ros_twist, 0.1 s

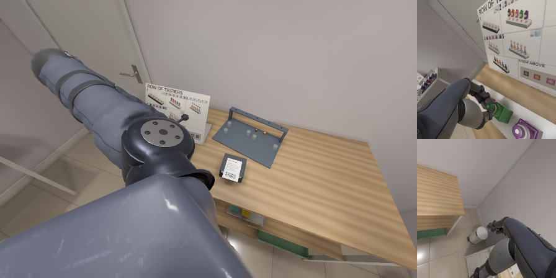R 352 -437 525, 0 0 -100, 100 0 0, 96, tips 15 -12 123, 21 106 124, 4 106 125, -13 107 122, -28 104 102. L 93 593 134, -4 4 -100, 36 -93 -6, 7, tips 15 -36 124, 24 -60 125, 6 -57 125, -10 -43 56, -22 -42 51. Base. Head 63 51. Camera 85 68 724, 29 56 -77, 89 -46 0

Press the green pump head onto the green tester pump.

right_twist: {linear: {x: 0.000, y: 0.000, z: 0.000}, angular: {x: 0.00, y: 0.00, z: 0.00}}
right_gripper: {position: 0.096}
right_thumb: {thumb_x: 0.000, thumb_y: 0.000, thumb_z: 0.000}
right_index: {index_x: 0.000, index_y: 0.000, index_z: 0.000}
right_middle: {middle_x: 0.000, middle_y: 0.000, middle_z: 0.000}
right_ring: {ring_x: 0.000, ring_y: 0.000, ring_z: 0.000}
right_little: {little_x: 0.000, little_y: 0.000, little_z: 0.000}
left_twist: {linear: {x: 0.001, y: -0.005, z: 0.004}, angular: {x: 0.00, y: 0.00, z: 0.00}}
left_gripper: {position: 0.000}
left_thumb: {thumb_x: -0.004, thumb_y: 0.032, thumb_z: 0.019}
left_index: {index_x: 0.008, index_y: -0.012, index_z: 0.008}
left_middle: {middle_x: 0.008, middle_y: -0.016, middle_z: 0.009}
left_ring: {ring_x: 0.000, ring_y: 0.000, ring_z: 0.000}
left_little: {little_x: 0.000, little_y: 0.000, little_z: 0.000}
cmd_vel: {linear: {x: 0.000, y: 0.000}, angular: {z: 0.00}}
head: {pan: 0.00, tilt: 0.00}
